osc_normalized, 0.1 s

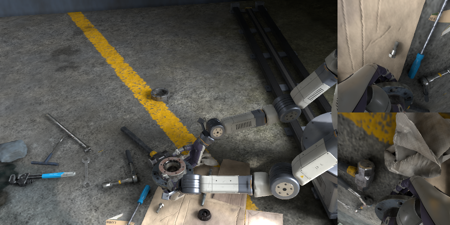R 736 17 85, 84 53 -12, -10 -7 -99, 43, tips 15 18 124, 21 76 125, 4 76 125, -12 77 122, -27 79 109. L 751 163 84, 71 -69 -12, 8 -9 99, 44, tips 15 -17 124, 21 -76 125, 4 -77 125, -12 -77 122, -28 -79 110. Base. Camera 397 1284 1250, 22 -79 -57, -97 -23 -5

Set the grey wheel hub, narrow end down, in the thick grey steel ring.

[0.000, 0.000, 0.000, 0.000, 0.000, 0.000, 0.16, -0.001, 0.039, 0.000, 0.000, -0.040, 0.000, 0.000, -0.033, 0.002, 0.000, -0.041, 0.000, 0.000, 0.000, 0.000, 0.000, 0.000, 0.000, 0.000, 0.000, 0.000, 0.16, 0.000, -0.038, 0.000, 0.000, 0.036, 0.003, 0.000, 0.041, 0.000, 0.000, 0.000, 0.000, 0.000, -0.006, 0.003, 0.000, 0.000, 0.000]
